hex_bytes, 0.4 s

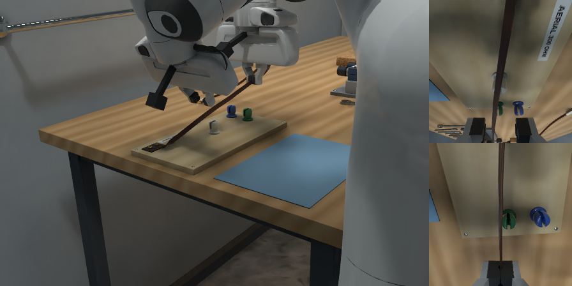R 75 238 998, -3 100 -7, -71 3 71, 1. L -37 248 895, 28 90 32, -74 0 67, 26. Camera 341, -1 36 93, 100 4 0

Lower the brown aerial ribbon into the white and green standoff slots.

76E8738D07CF7467C3FFF7FF80B82E8038037E7AB6
